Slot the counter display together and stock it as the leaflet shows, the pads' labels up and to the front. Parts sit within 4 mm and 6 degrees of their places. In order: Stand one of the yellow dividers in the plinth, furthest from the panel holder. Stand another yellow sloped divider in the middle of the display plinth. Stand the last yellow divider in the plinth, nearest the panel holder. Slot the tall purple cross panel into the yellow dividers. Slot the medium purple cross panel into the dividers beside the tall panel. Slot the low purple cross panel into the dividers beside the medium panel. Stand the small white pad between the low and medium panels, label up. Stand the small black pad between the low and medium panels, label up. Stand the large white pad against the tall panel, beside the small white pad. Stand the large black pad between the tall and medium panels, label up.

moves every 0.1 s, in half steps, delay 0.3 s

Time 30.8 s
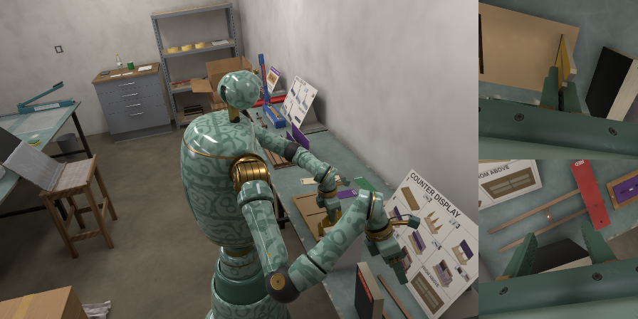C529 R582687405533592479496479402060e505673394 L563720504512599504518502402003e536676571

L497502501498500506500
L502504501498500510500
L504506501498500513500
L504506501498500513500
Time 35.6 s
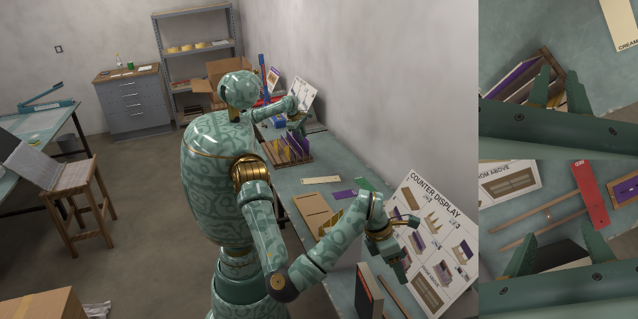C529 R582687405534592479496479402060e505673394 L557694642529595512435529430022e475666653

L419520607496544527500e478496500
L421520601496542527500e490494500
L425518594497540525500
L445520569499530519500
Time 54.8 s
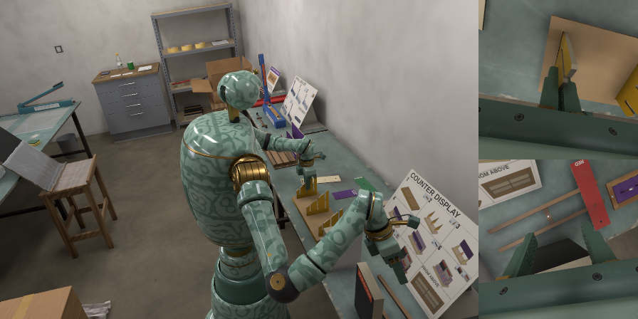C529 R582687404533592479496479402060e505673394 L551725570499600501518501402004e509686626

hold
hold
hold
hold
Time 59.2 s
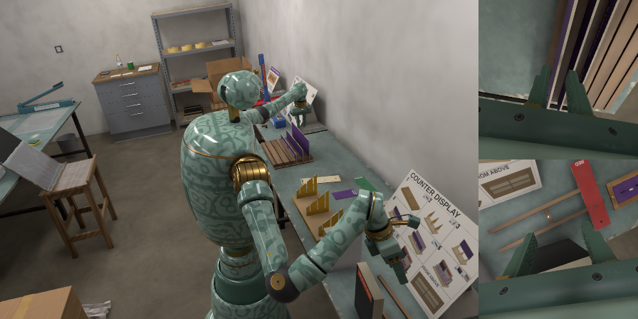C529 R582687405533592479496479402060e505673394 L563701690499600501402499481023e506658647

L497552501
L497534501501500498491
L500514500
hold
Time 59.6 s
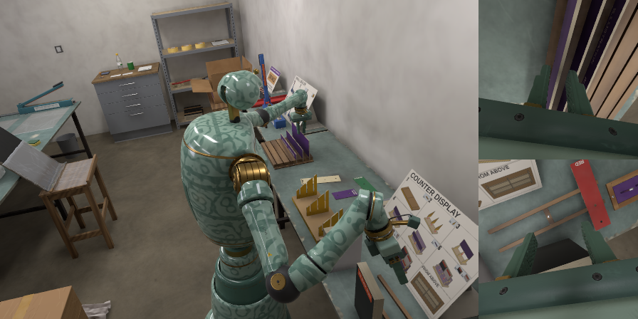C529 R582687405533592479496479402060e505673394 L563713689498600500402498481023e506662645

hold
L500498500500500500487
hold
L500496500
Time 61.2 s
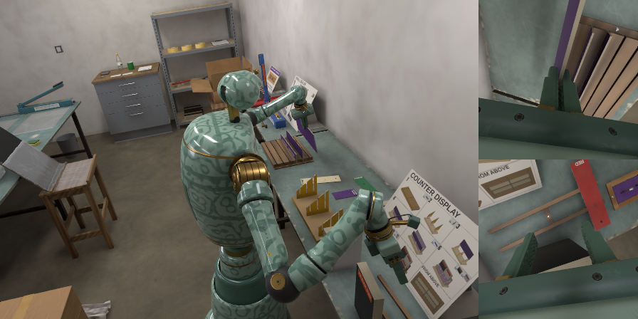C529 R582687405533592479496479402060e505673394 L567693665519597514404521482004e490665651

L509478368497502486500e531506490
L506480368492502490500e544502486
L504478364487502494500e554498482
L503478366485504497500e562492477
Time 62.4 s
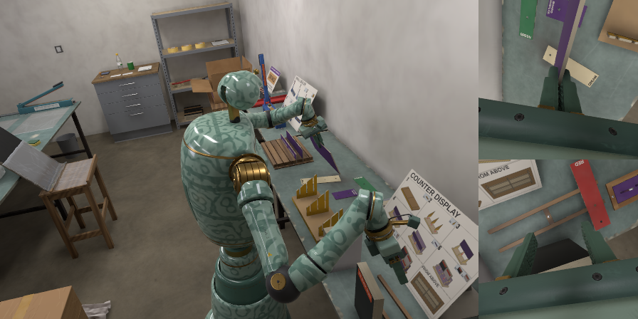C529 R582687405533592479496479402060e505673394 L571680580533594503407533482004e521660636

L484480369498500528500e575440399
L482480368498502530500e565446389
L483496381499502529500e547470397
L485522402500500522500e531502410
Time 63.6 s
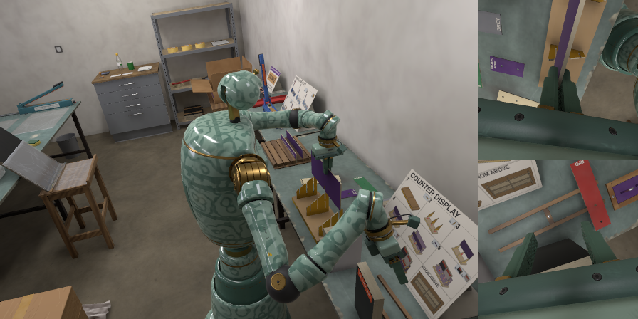C529 R582687405533592479496479402060e505673394 L565683532500600501402500482004e545648598

hold
L499500502
L499504502
L499508502503498499500
L499510502
L500508500500500500500
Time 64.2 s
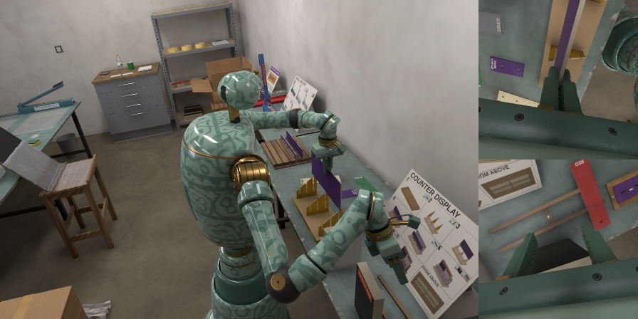C529 R582688405533592479496479402060e505673394 L566683532500600501402500482004e545648598

L497510501
L499510502
L500510500
L498508499
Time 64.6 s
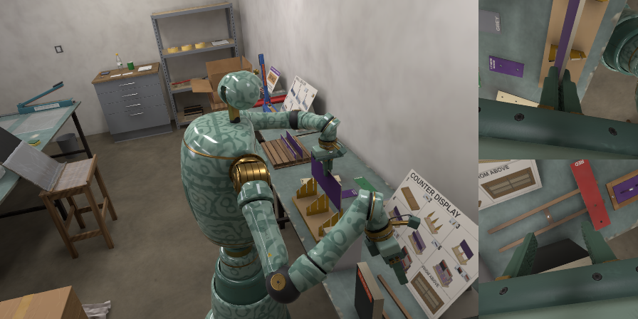C529 R582688405533592479496479402060e505673394 L565685532500600501402500481004e545650598

L498504499
hold
hold
hold
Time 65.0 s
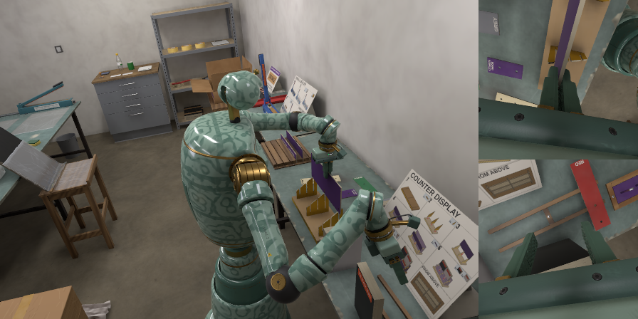C529 R582688405533592479496479402060e505673394 L565687532500600501402500481004e545651598

hold
hold
L497498501
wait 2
L499508502
L499518502
L499534502e492536497
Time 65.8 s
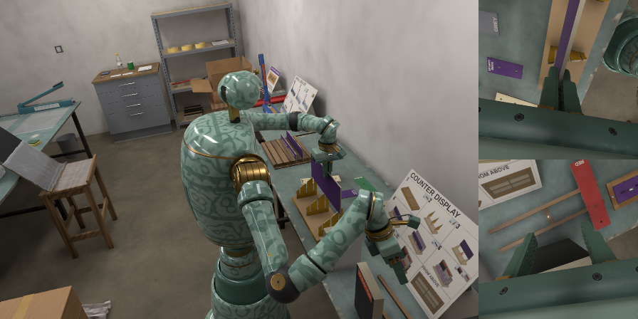C529 R582687405533592479496479402060e505673394 L565687532500600501402500481004e545651598

L498548499e486550495
L498556499e485554494
L498556499e483550496
L500548500e485544497
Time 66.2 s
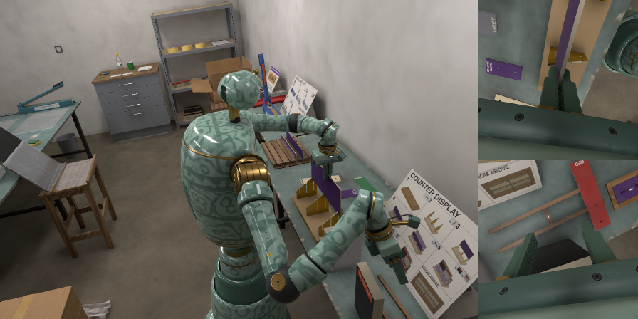C529 R582687405533592479496479402060e505673394 L565691533500600501402500481004e544655598

L500536500
L499526502
L497522501
L500522500
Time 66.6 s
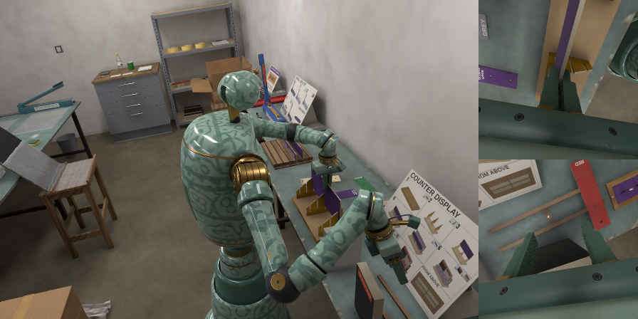C529 R582688405533592479496479402060e505673394 L565703532500600501402500481004e541666597

L500524500
L500520500
L499516502
L497510501
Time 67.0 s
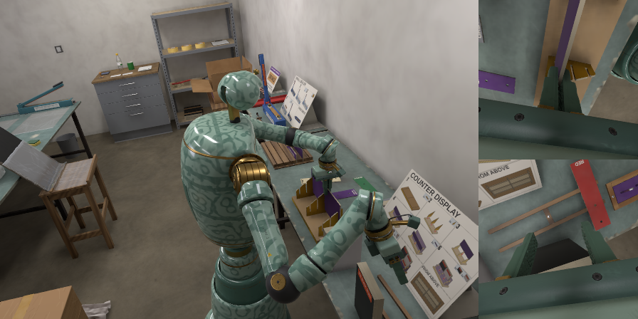C529 R582687405533592479496479402060e505673394 L565708532500600502402500482004e539670597

hold
hold
hold
L500498500
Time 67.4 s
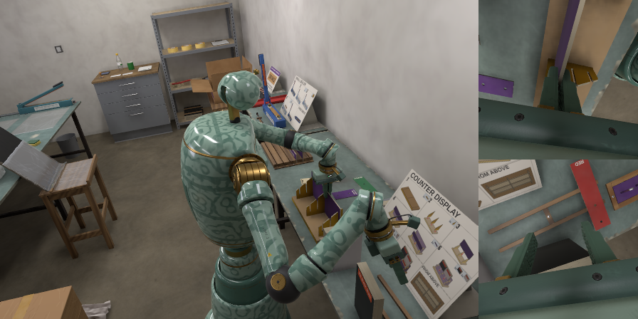C529 R582687405533592479496479402060e505673394 L565712532500600502402500482004e537673597

hold
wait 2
L499500502500500500516
hold
hold
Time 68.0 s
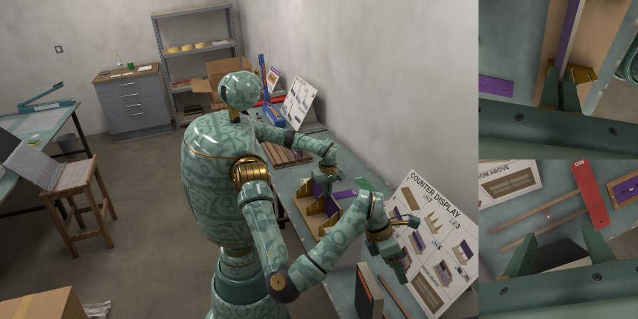C529 R582688405533592479496479402060e505673394 L565712532500600502402500482004e537673597

hold
L498494499
L498480499
L499458504499500497500
L501430516
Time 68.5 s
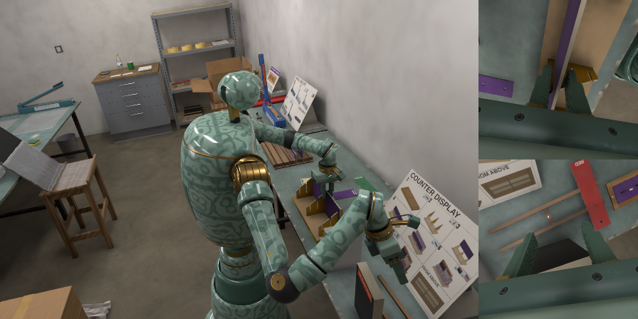C529 R582687405533592479496479402060e505673394 L565712533500600502402500482020e537673597

L503420541500500490500e512442542
L505446581499500480500e484474579
L506482614498500474503e451514605
L508502632498500472500e428538611
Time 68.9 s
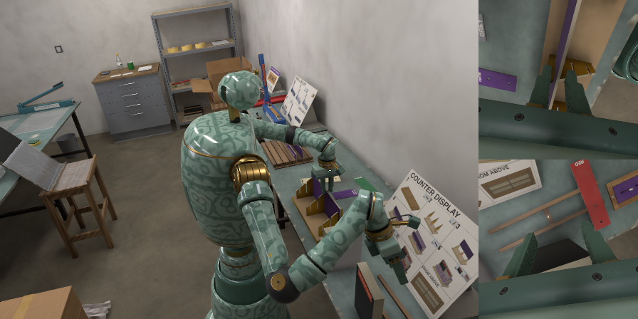C529 R582688404533592479496479402060e505673394 L565704534501600501402501481020e540666599

L509510638501498471500e409548607
L506514635504498473500e399546596
L503514636506498477500e393538584
L500516636507498483500
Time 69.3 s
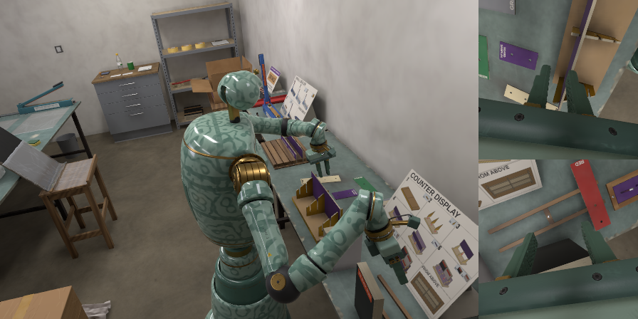C529 R582687405534592479496479402060e505673394 L567697554518598500403517481023e532666618

L499516635509498487500
L496516636513498492500
L493514634514498497500
L491514632514498500500e419476543
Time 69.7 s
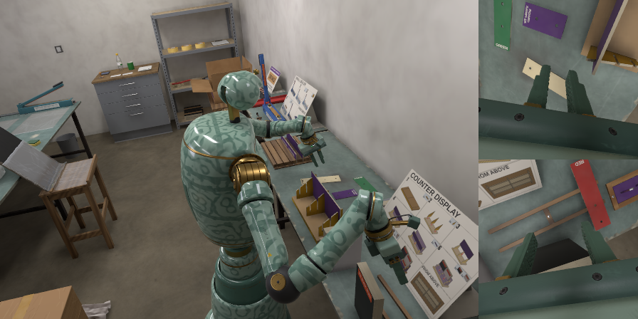C529 R582687405534592479496479402060e505673394 L567700586534594503408534481023e505674640

L490514634512498504500e425472538
L485516633510498507500e433466534
L484516635509498508500e441460529
L483514630505498511500e454462521
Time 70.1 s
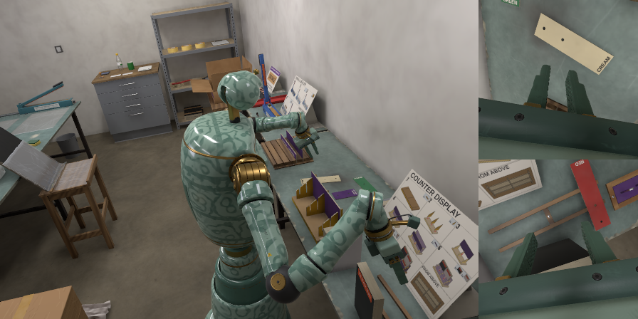C529 R582687405534592479496479402060e505673394 L566703610536593511409537483023e491671648

L482514628500498514500
L479516629497500518500
L479516629494500520500
L476516629491500523500
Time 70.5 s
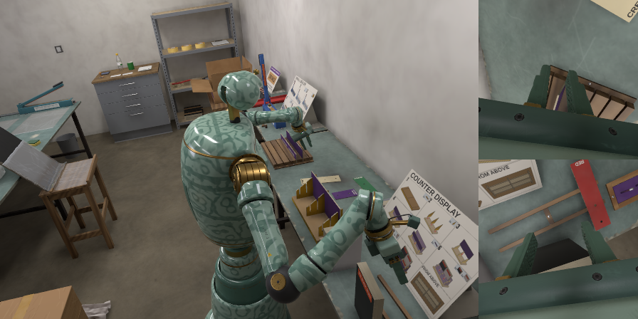C529 R582687405534592479496479402060e505673394 L563706638530594516407532484023e479663654

L477516625487500525500
L476516615486500524500
L479512597487500523500
L483508566491500516500
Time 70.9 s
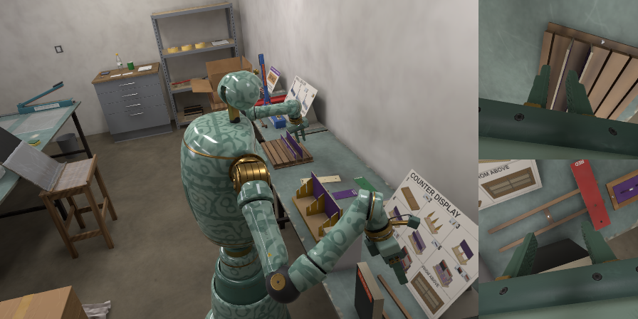C529 R582687405534592479496479402060e505673394 L557710669514599510403515482023e479660655

L492504536496500509500
L497502515
L499500504502500504500
hold
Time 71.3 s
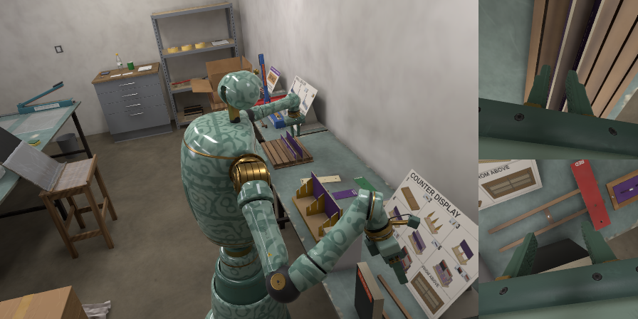C529 R582687405533592479496479402060e505673394 L554712686501600500402501481023e488661653

hold
hold
hold
L499514497
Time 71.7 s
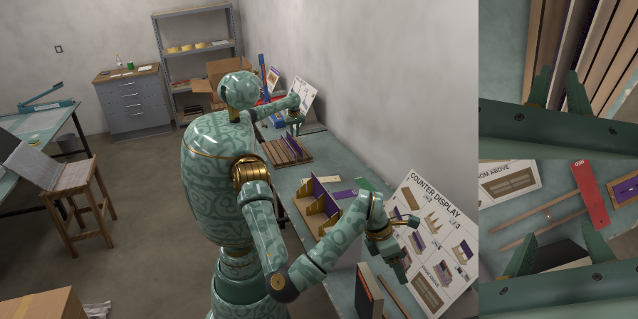C529 R582687405533592479496479402060e505673394 L553713688498600500402498481023e491661652

L501532498499500497500
L501552498
L500558500
L497552501
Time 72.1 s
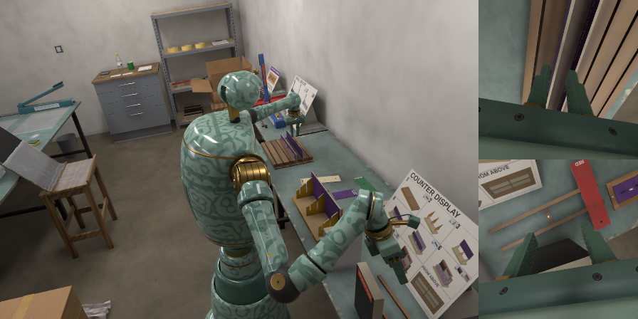C529 R582687405533592479496479402060e505673394 L553713687498600501402498481023e491661652

L498534499500500500491
hold
L500504500500500500487
hold
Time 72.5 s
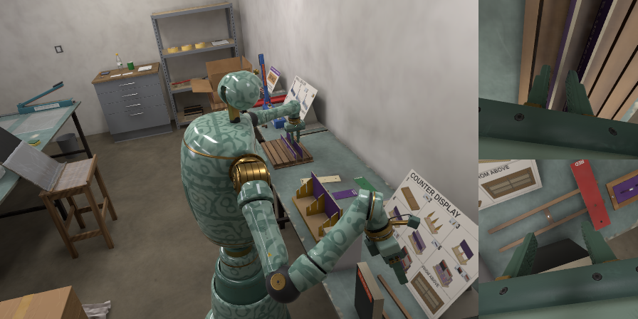C529 R582687405533592479496479402060e505673394 L553725687499600500402499481023e491665650

L499498502
L499484502
L498464499
L498432492501500498500
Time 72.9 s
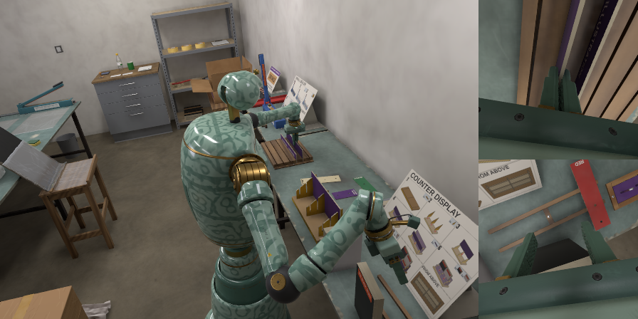C529 R582687405533592479496479402060e505673394 L553727687499600500402499481003e492666650

L500408478503500495500
L503406446507500490500
L506422411510500485500
L507436385511502481500
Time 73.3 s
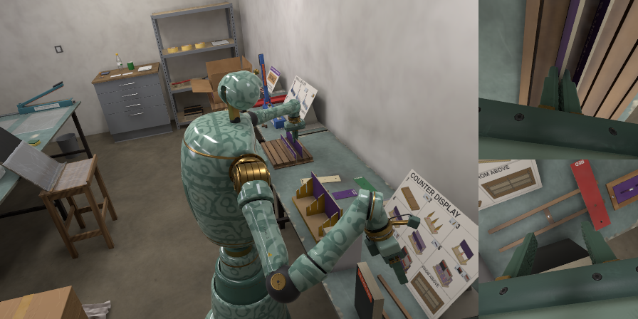C529 R582687405533592479496479402060e505673394 L553720687499600500402499481003e490664651

L505446374511502481500
L505454370508500481500
L507458371505500482500
L506460373504502483500
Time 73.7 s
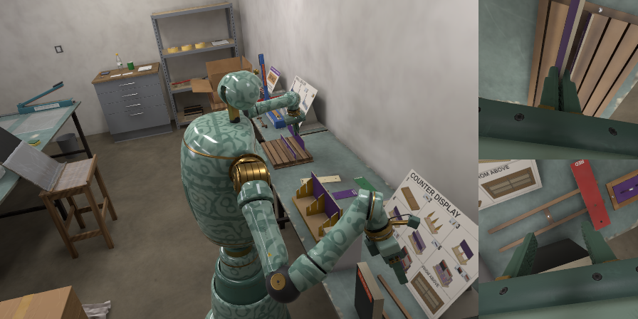C529 R582687405533592479496479402060e505673394 L555703672509599509402511482003e478656656

L505464367502502487500
L503470369497502491500
L506472365493502493500
L504476364489502495500
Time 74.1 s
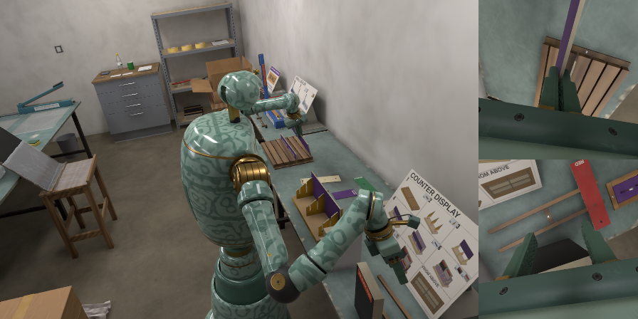C529 R582687405533592479496479402060e505673394 L556694645522596515405525483003e475652657

L504478361488502496500e587526470
L502480363487502498500e594518463
L504482361488502499500e603508457
L502486363489502502500e607498448
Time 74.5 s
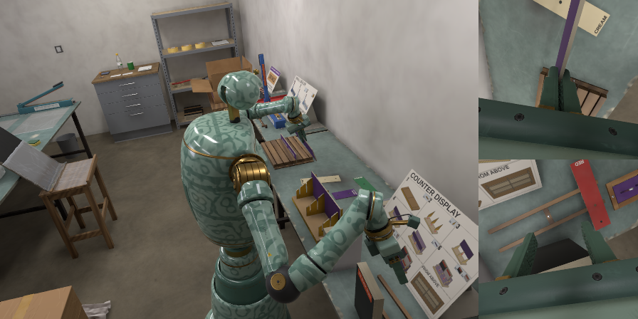C529 R582687405533592479496479402060e505673394 L557688615528595511406530483003e491658653

L501488362491502506500e612488437
L500492364493502510500
L499498365493502514500
L496504366495500518500e597478402
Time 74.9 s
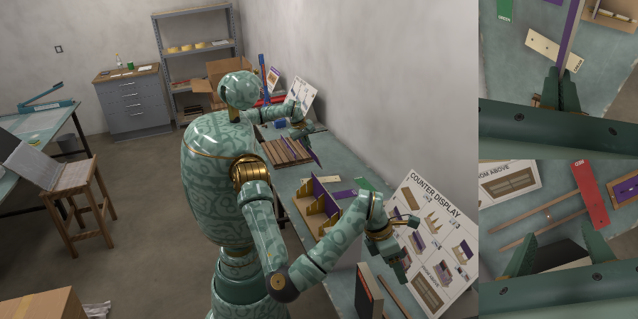C529 R582687405533592479496479402060e505673394 L558685589529596504406529482003e508659646

L496508366497500522500e589482389
L496512366500500524500e577488378
L496518373500500524500e559496380
L494542393499500519500e535524397
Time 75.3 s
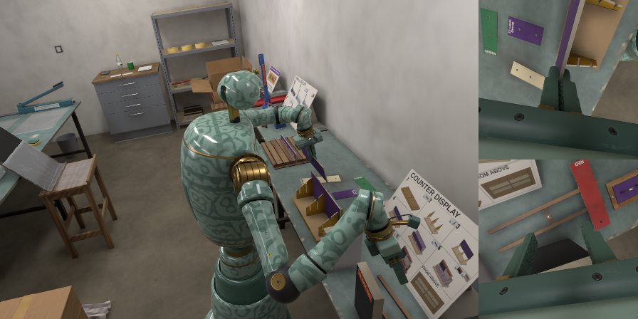C529 R582687405533592479496479402060e505673394 L558685561520598500404519481003e530654628

L496564424498500513500e510552429
L499562460497500508500e496558461
L500546486498500503500e490544486
L499524497e492526497
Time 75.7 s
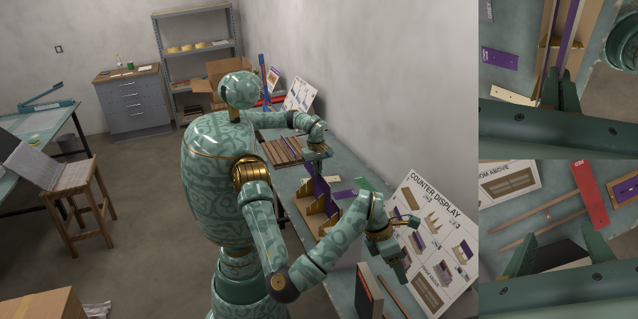C529 R582688404533592479496479402060e505673394 L557690536504600502402504481003e543653604

hold
hold
hold
L499500502
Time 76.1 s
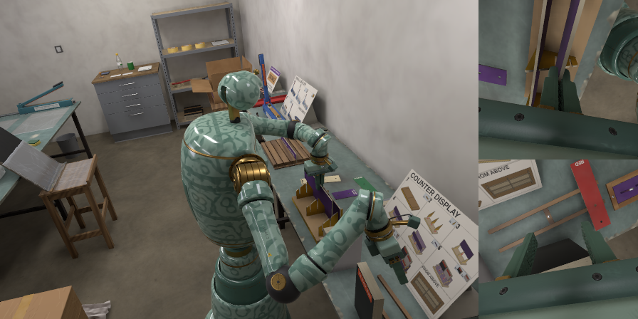C529 R582687405533592479496479402060e505673394 L557700531500600501402500481003e542662599

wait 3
L498502499
L497504498
L497508498
L498510499
L500510500
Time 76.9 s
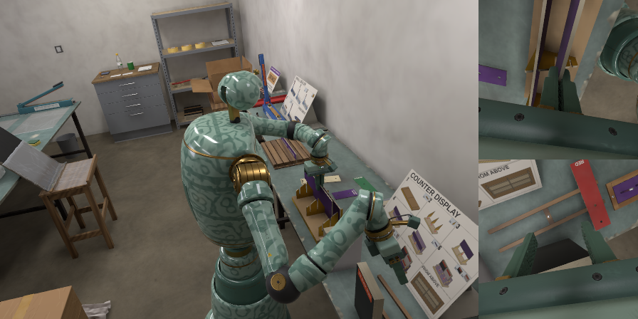C529 R582687405533592479496479402060e505673394 L557701531500600501402500481003e541663599

L500510500
L500510500
L498510499
L498508499
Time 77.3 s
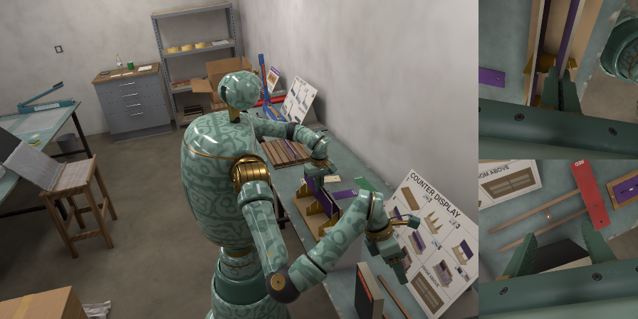C529 R582688405533592479496479402060e505673394 L557702530500600501402500481003e541664599

hold
hold
hold
L499504502
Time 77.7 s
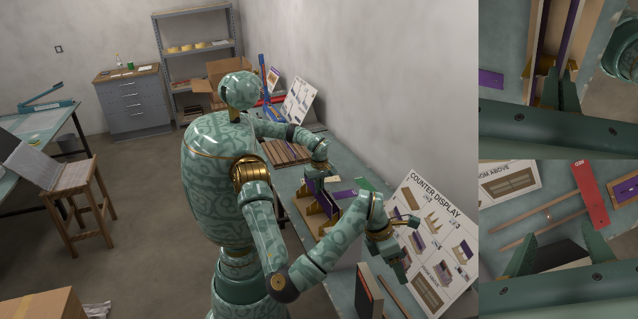C529 R582688405533592479496479402060e505673394 L557705530500600501402500481003e540666598

L499512502
L500526500
L500538500
L498544499e480540494
L497542501e480540494
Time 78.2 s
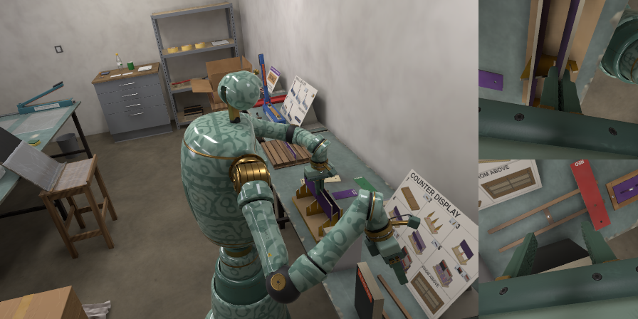C529 R582687405533592479496479402060e505673394 L557706530500600501402500481003e540667599

L500532500e483530496
L500524500e488520496
L500516500e490514498
L499516502
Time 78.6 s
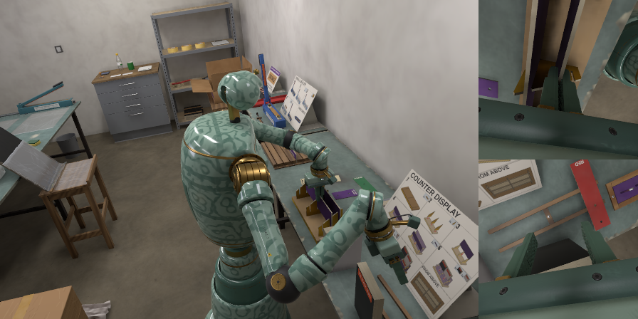C529 R582687405533592479496479402060e505673394 L557715530500600501402500481003e536674598

L497520501
L498522499
L500518500
L500514500
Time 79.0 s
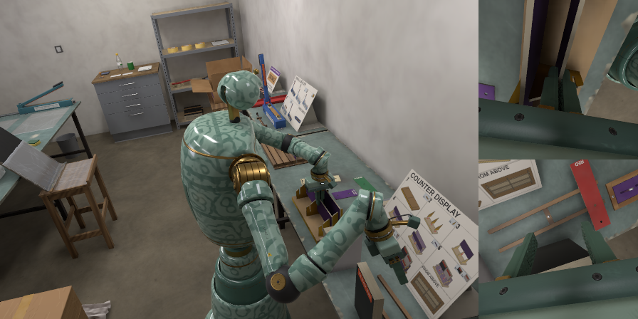C529 R582687405533592479496479402060e505673394 L557719530500600501402500481003e534678597

L499508502
hold
hold
L500498500
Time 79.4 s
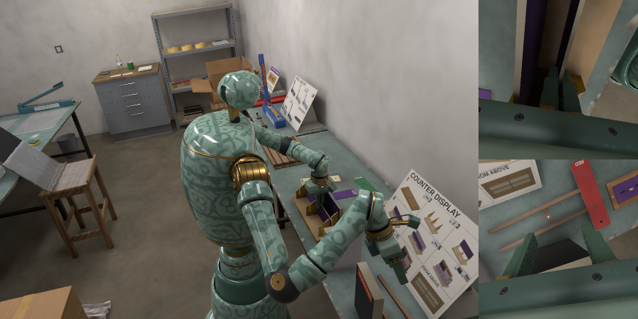C529 R582688405533592479496479402060e505673394 L557723530500600501402500481003e532681597

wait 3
L498500499500500500516
hold
L499500502
hold
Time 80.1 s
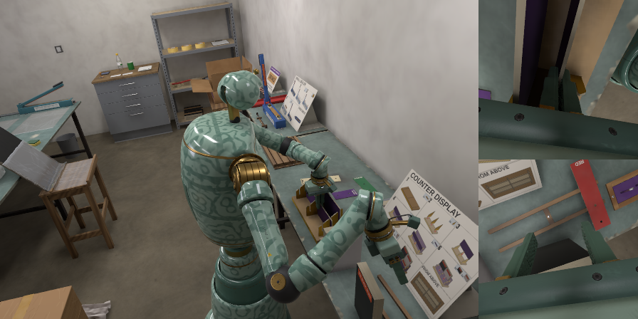C529 R582687405533592479496479402060e505673394 L557723530500600501402500481014e532681597

hold
L500488500
L498474499
L500444500
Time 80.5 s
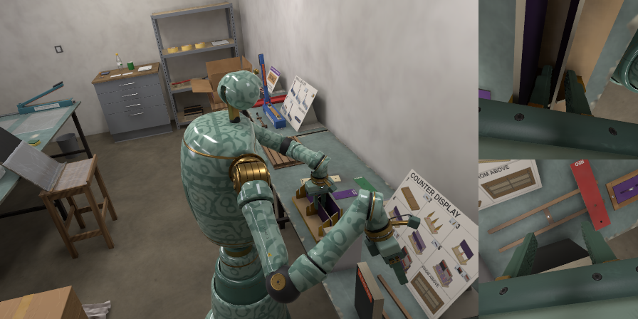C529 R582687405533592479496479402060e505673394 L557723531500600501402500481019e532681597

L499412502
L500390514502500497500e540412520
L502380533500500493500e532404534
L506400565500500486500e508424566
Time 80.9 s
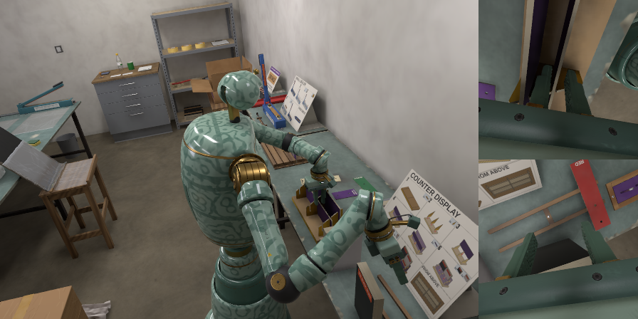C529 R582687405533592479496479402060e505673394 L557715530500600501402500481019e535676598

L508430601500500478503e479454597
L509468623498500474500e447496614
L510494633498500472500e422526619
L509508635501500474500e404542611
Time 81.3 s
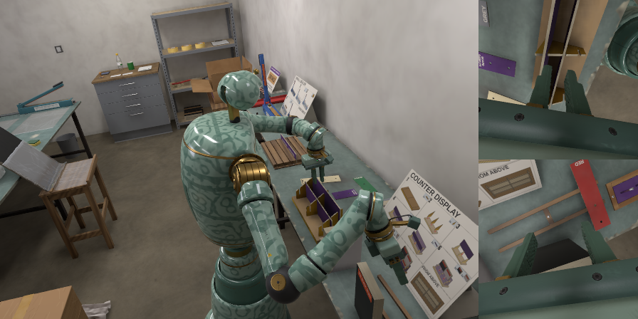C529 R582688404533592479496479402060e505673394 L558694540508600501402508481020e541659605

L509514638504500476500e390544599
L505516637506498480500e382538586
L500518636509498484500e380526575
L498520637511498491500e382510564
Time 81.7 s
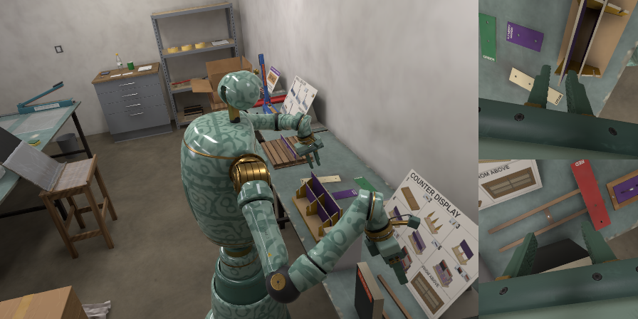C529 R582687405533592479496479402060e505673394 L560692567527596500405526481022e526662629

L494522639513498495500
L489524639514498500500
L489524636515496503500
L487524637514496505500
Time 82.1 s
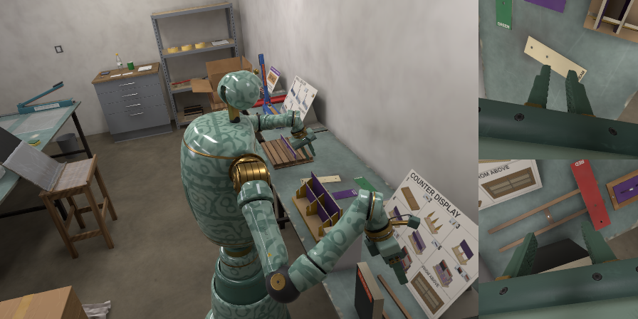C529 R582687405534592479496479402060e505673394 L560696595535593505408535482022e502668645

L487526635511498505500
L482528631508498510500
L480528630504498512500
L479530629499500516500
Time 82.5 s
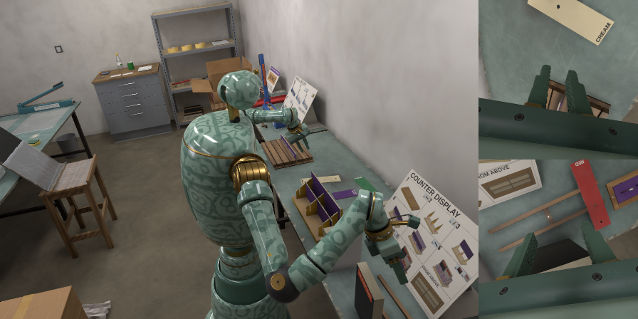C529 R582688405533592479496479402060e505673394 L557701623533593514408535484022e481661654

L478530626496500517500
L474532625491500520500
L471534626488500524500
L471532619487500523500
